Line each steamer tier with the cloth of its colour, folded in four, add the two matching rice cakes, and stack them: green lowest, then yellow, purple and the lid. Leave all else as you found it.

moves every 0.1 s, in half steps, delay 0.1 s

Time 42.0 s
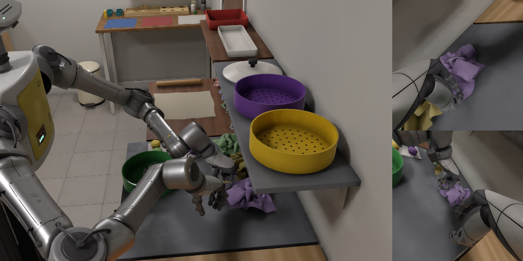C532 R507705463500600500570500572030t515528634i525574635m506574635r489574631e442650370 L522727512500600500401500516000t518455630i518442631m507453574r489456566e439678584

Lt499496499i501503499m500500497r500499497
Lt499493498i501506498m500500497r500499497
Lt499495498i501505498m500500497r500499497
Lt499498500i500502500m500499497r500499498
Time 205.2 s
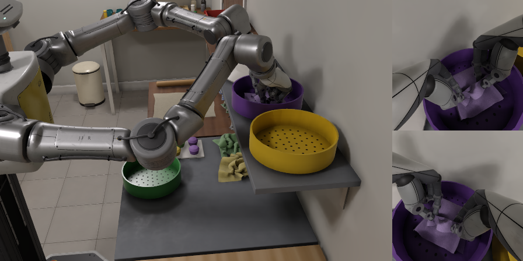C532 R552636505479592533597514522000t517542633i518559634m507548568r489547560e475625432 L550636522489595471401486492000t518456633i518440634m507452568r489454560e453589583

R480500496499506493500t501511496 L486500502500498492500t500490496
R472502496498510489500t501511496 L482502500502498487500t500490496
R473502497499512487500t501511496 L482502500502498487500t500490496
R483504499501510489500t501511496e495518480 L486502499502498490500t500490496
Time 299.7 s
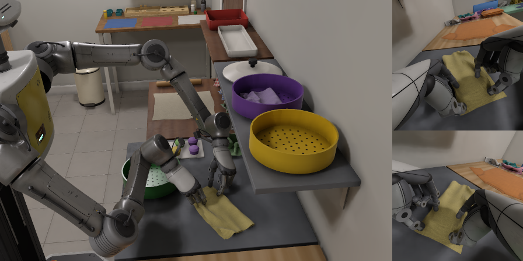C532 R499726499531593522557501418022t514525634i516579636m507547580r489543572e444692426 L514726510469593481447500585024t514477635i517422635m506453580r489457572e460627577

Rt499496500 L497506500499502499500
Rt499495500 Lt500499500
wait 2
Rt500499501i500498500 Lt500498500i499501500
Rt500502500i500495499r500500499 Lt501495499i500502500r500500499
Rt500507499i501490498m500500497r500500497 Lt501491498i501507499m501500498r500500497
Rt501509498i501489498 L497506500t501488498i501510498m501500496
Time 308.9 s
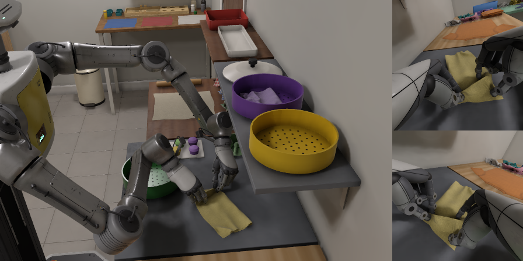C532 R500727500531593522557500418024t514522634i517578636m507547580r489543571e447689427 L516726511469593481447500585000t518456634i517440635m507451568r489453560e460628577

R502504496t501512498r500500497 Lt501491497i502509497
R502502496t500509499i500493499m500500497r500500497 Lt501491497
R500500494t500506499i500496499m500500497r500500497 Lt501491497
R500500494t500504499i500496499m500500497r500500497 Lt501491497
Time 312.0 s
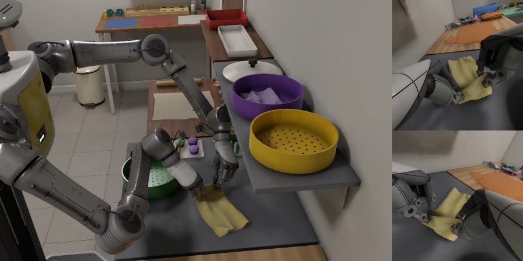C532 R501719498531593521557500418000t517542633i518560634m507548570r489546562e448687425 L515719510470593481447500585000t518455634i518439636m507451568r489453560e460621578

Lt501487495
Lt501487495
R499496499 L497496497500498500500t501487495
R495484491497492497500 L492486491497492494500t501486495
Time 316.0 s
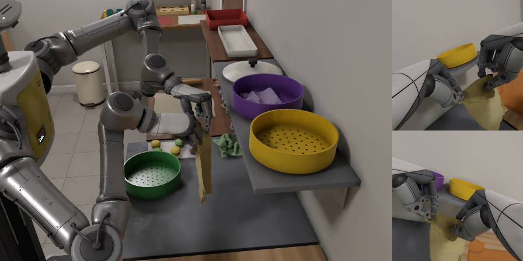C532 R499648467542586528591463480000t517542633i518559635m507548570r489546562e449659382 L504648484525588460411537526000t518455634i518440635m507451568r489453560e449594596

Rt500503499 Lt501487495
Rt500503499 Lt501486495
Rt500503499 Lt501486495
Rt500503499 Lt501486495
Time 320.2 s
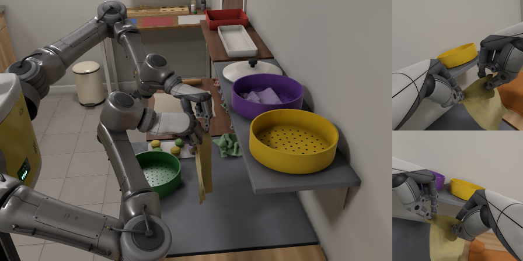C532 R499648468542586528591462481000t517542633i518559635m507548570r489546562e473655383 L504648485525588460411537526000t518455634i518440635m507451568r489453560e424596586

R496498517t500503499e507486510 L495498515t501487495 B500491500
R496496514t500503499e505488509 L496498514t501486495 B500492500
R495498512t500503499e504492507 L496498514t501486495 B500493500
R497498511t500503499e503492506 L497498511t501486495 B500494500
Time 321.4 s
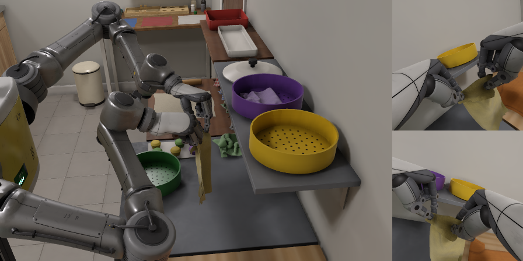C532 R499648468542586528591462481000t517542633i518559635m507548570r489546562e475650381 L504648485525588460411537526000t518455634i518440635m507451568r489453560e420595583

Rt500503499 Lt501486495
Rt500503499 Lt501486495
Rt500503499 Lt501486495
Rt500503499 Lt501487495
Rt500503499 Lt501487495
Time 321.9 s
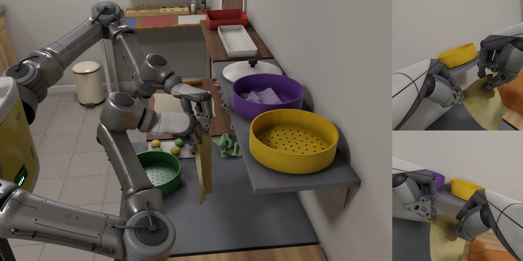C532 R499648468542586528591462481000t517542633i518559635m507548570r489546562e475650381 L504648485525588460411537526000t518455634i518440635m507451568r489453560e420595583

Rt500503499 Lt501486495
Rt500503499 Lt501486495
R499478490500498497500t500503499 L498476491500498497500t501486495
R504440478499494496500t500503499 L500440479500494494500t501487495
R507410466497490494500t500503499e512448468 L499410469502490493500t501487495
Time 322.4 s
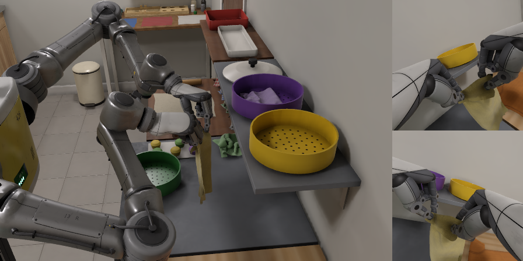C532 R499646467542586528591462481000t517542633i518559635m507548570r489546562e475650380 L505646485526588460411538525000t518455634i518440635m507451568r489453560e420595583

R508402464498490491500t500503499e512438465 L499402463500488492500t501486495
R509404465498490491500t500503499e507442469 L498402464500488492500t501486495
R513404469498490491500t500503499e504444469 L502404469500488492500t501486495
R514406471498490491500t500503499e502426455 L501406472500488492500t501487495
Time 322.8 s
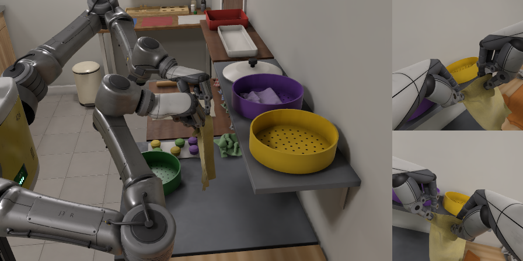C532 R502627461544585529590457488000t517542633i518559635m507548570r489546562e478638374 L505627478534586462411543519000t518455634i518440635m507451568r489453560e421584578

R514408471499490493500t500503499e498418448 L503408470500490492500t501487495
R514406471500490494500t500504499i501496499e494430454 L506406471500490494500t501486495e507472481
R516406470502490493500t500503499i501497499e492448464 L509406471500490494500t501486495e502444460
R517410471502490493500t500503499e492458470 L511410474500490494500t501486495e498436456
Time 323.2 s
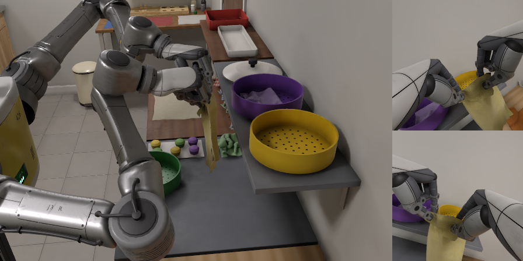C532 R505608455546583532588453496000t517542633i518559635m507548570r489546562e477622365 L507608473541584465413547512000t518455634i518440635m507451568r489453560e421574572

R518408473502490493500t500503499 L513406472500490492500t501487495e501442456
R520412474499490493500t500503499 L513412475500490492500t501487495e506458459
R522412477499492493500t500503499 L517412477499490493500t501487495e505458458
R516432482500494494500t500503499 L514432482500492494500t501486495
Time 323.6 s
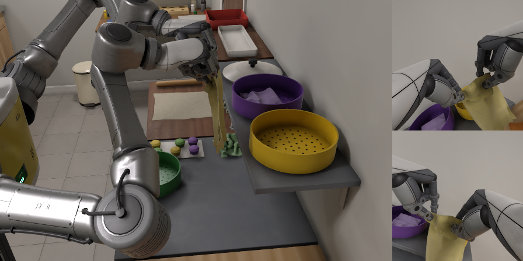C532 R510589450547581535586449502000t517542633i518559635m507548570r489546562e476612360 L510589468547582468414551506000t518455634i518440635m507451568r489453560e421562564

R506464489t500504499i500496499 L505466490t501486495
Rt500503499i500497499 L499490499t501486495
R497498503501500499500t500503499 Lt501486495
Rt500503499 Lt501487495
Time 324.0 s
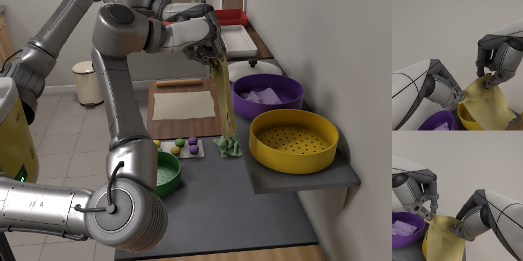C532 R512580447548580536585447504000t517542633i518559635m507548570r489546562e475608358 L512580465550581470415553503000t518455634i518440635m507451568r489453560e421557559

Rt500503499 Lt501487495
Rt500503499 Lt501486495
R497500497t500503499 Lt501486495
R497500497t500503499 Lt501486495
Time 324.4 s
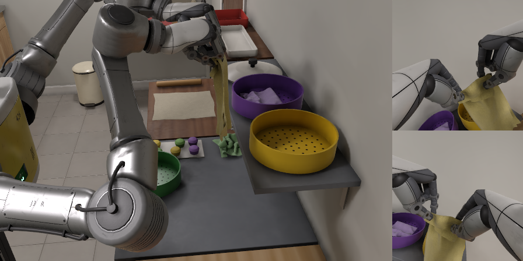C532 R512580448548580537585447504000t517542633i518559635m507548570r489546562e475608358 L512580466550581470415553503000t518455634i518440635m507451568r489453560e421557560

Rt500503499 Lt501487495
Rt500503499 Lt501487495
Rt500503499 Lt501486495
Rt500503499 Lt501486495
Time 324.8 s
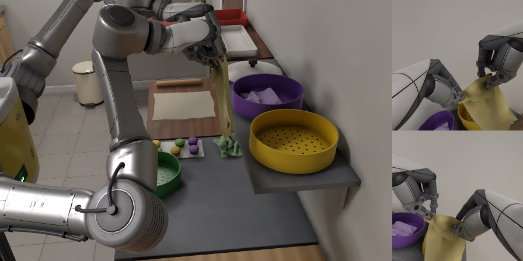C532 R512580448548580537585447504000t517542633i518559635m507548570r489546562e475609358 L512580466550581470415553503000t518455634i518440635m507451568r489453560e421557560

Rt500503499 Lt501486495
Rt500503499 Lt501487495
Rt500503499 Lt501487495
R499502499500498500500t500503499 L499502499t501486495
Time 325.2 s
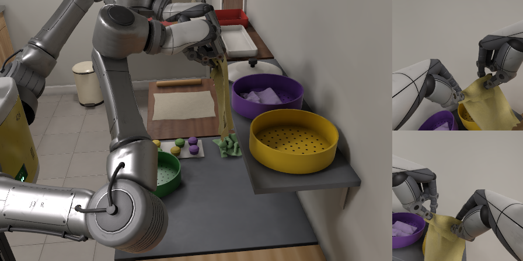C532 R512580448548580537585447504000t517542633i518559635m507548570r489546562e475609358 L512580466550581470415553503000t518455634i518440635m507451568r489453560e421557560

R507522496504496502500t500503499 L509512495504496502500t501486495
R519544494510494505500t500503499 L517524492508494503500t501486495
R525552491511494506500t500503499 L523530490512494505500t501487495
R523548493511494506500t500503499 L523530490511494506500t501487495
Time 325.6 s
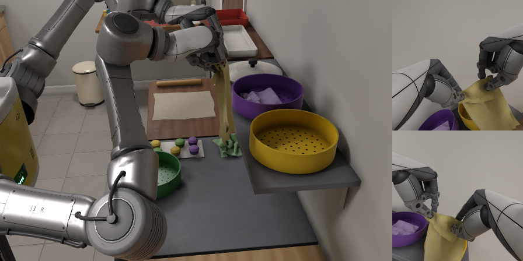C532 R514585447546579540585448505000t517542633i518559635m507548570r489546562e474614356 L514583465550583473415552502000t518455634i518440635m507451568r489453560e423557557

R520540498507498505500t500503499 L520530495507498505500t501486495
R517534501503502506500t500503499 L520530501501500504500t501486495
R520530504500502506500t500503499 L521530502500502506500t501486495
R522526504498502507500t500503499 L525528504498502507500t501487495e520510490
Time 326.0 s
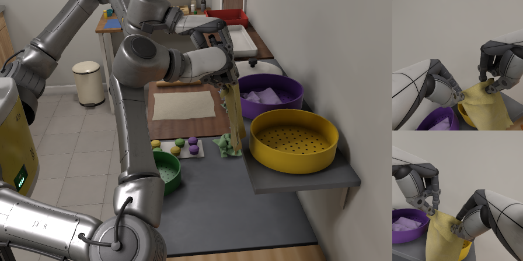C532 R519594446542579545588452504000t517542633i518559635m507548570r489546562e474623354 L519590464546586479412548503000t518455634i518440635m507451568r489453560e427558554

R528520499500504506500t500503499 L531522502500504506500t501487495
R533514497500506503500t500503499 L537516499500504503500t501486495
R537512499500506503500t500503499 L543512499500504503500t501486495
R541510501500506503500t500503499 L547510501500506503500t501486495
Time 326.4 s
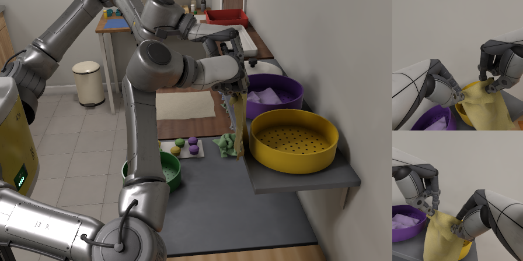C532 R525599447540581544589455502000t517542633i518559635m507548570r489546562e474625355 L526595464542588477411544505000t518455634i518440635m507451568r489453560e431560552

R544510501500506503500t500503499 L550512501499506501500t501486495
R544512501499504501500t500503499e504498510 L550514501499504501500t501487495
R544514501499504501500t500503499 L550516501499504501500t501487495
R543516499497506500500t500504499i500496499 L547520501497504500500t501487495e529522482
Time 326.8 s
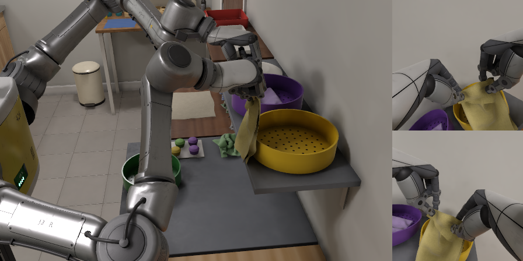C532 R535602447539582542591458499000t517542633i518559635m507548570r489546562e475626357 L537598464539589475410542509000t518455634i518440635m507451568r489453560e437564549

R543520499t500503499i500497499 L547524501497504500500t501486495
R544522501499504499500t500503499 L547526501497504500500t501486495
R543524499499504499500 L547526501497504497500t501486495
R540526502499504499500t500504499 L544528501499504499500t501486495
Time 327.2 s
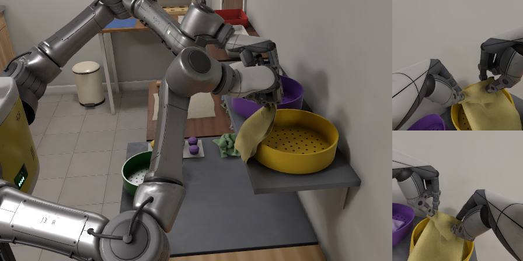C532 R545606447540583539591458497000t517542633i518559635m507548570r489546562e476627359 L548603464537589473410541511000t518455634i518440635m507451568r489453560e442568545

R537526502499504501500t500504499 L540528502499502501500t501487495
R534524502500504503500t500504499 L535528500498502504500t501487495
R533524500501502504500t500503499 L533528500t501486495e524518470
R531528499501502504500t500503499 L533528500500502503500t501486495e524518470
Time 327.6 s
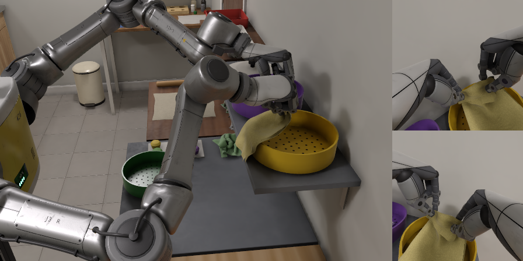C532 R554612447540584537591459495000t517542633i518559635m507548570r489546562e476629362 L557610464535589471409540513000t518455634i518440635m507451568r489453560e448573542

R528528499500502503500t500503499 L533528500500502503500t501486495e524520470
R528526501500502503500t500503499 L530528500498502504500t501487495
R527530503500502503500t500503499 L527532500500500503500t501487495
R525532501500502503500 L525532501500500503500t501486495
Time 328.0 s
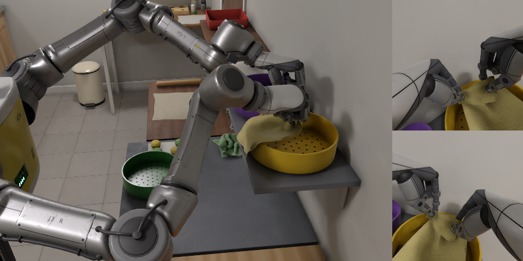C532 R561618447537585537592462494000t517542633i518559635m507548570r489546562e477631365 L564616464532590470408537514000t518455634i518440635m507451568r489453560e452576536

R524532500500500503500 L523534501500500503500t501486495
R523530498500500503500 L523530501t501486495
R521524500500500503500e502502511 L521522500501498501500t501487495
R521514500500500503500 L521514502501498504500t501487495
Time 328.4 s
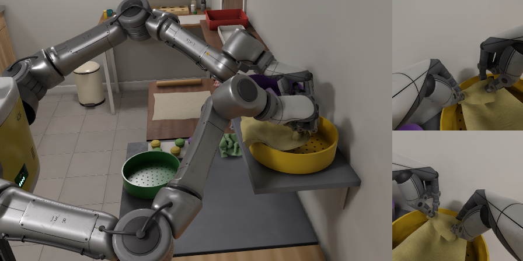C532 R566626447535586537593465493000t517542633i518559635m507548570r489546562e477634367 L570624464530590470408535514000t518455634i518440635m507451568r489453560e456581532

R521502500501500504500 L520502501503498506500t501486495
R521494500502500509500 L518492500503498506500t501486495e515508451
R520486501502498509500 L516484499501498507500t501486495e517508450
R517482501502498509500t500504499i501496499 L513482499502498509500t501487495
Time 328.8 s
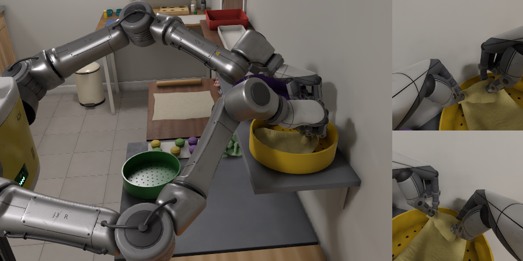C532 R572628447531587537595469493000t517542633i518559635m507548570r489546562e478631370 L575625465527592471406531513000t518455634i518440635m507451568r489453560e458582525

R514482501502498509500t500503499i501497499 L513480499502498509500t501487495
R514482501502498509500 L511482501502498509500t501486495
R513482499502498509500t500504499 L511482501502498509500t501486495
R510482499501500507500t500504499 L508482500502498509500t501486495
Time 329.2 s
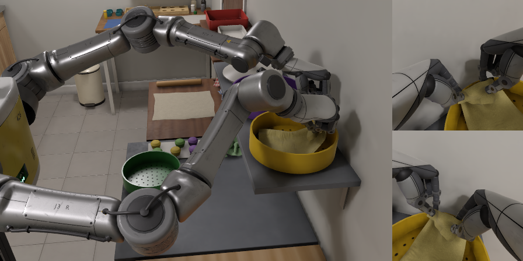C532 R575625447525589539597476494000t517542633i518559635m507548570r489546562e479626374 L579622465521594472404525513000t518455634i518440635m507451568r489453560e461585517

R507484499501500507500t500504499 L503484500502498509500t501486495
R503488500501498510500t500503499 L494490500504496510500t501486495
R490494501502494514500t500503499 L482494500504494513500t501486495
R477498502503492516500t500503499 L467498500503492516500t501486495
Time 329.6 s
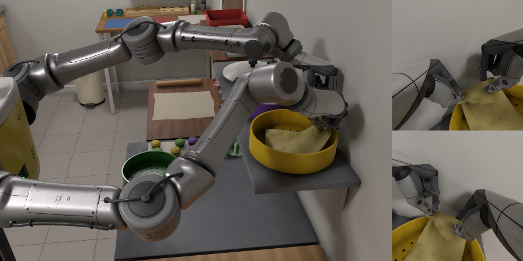C532 R578622447518590540598482495000t517542633i518559635m507548570r489546562e480621377 L581619465514595474402518512000t518455634i518440635m507451568r489453560e463588505

R463502498503492519500 L450496499503492519500t501486495
R456502499502492517500 L441498500505492517500t501486495e487466528
R467502500t500504499i500496499 L455498503t501486495e492474521
R486500502501498504500t500506498i500494498m500500499r500500499 L479498503500498503500t501486495
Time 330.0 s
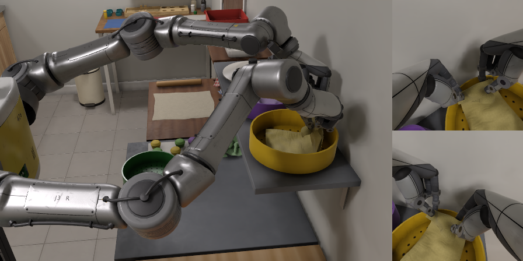C532 R571623447505590543600494500000t517542633i518559635m507548570r489546562e479620376 L573619464504597477400505506000t518455634i518440635m507451568r489453560e461583508

Rt500504499i500496499 L493500501499500501500t501487495
Rt500504499 L497502500t501487495
Rt500504499 Lt501486495
R494496500t500504499m500500501r500500501 Lt501486495
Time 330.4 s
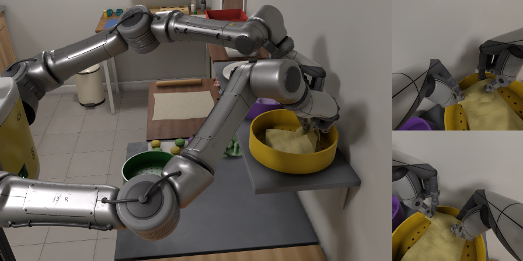C532 R570623447503590544600496501000t517542634i518558635m507548569r489546561e479620376 L571619464502597477400504506000t518455634i518440635m507451568r489453560e460581509

L489496502t501486495
R494496503t500505499 L489496502t501486495
Rt500505499 L491498502t501486495
Rt500505499 Lt501486495
